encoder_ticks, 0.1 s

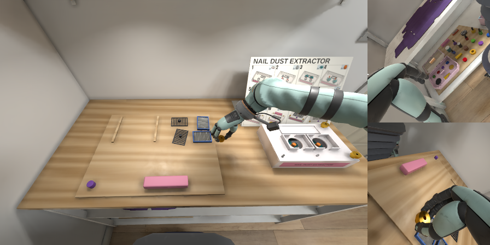R joints 83 69 -74 107 136 -64 -35, 461 -136 902, 0 0 -100, -13 99 0, 16, tips 14 25 104, 20 55 105, 5 52 105. L joints -37 25 -17 82 39 9 -22, 70 331 469, 0 0 -100, -100 0 0, 81, tips 13 10 103, 18 -89 104, 3 -89 105. Torso joints 194. Base. Head 0 38. Camera 174 0 1311, 66 0 -75, 0 -100 0
2995,2830,1201,3261,3597,1317,1646,16,14,25,104,20,55,105,5,52,105,1627,2333,1852,2976,2497,2153,1794,81,13,10,103,18,-89,104,3,-89,105,194,0,0,2048,2048,2480

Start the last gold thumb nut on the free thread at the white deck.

2959,2905,1221,3254,3699,1228,1518,2,14,44,98,18,44,102,4,44,101,1631,2333,1849,2968,2497,2156,1795,81,13,10,103,18,-89,104,3,-89,105,196,0,0,2048,2048,2480
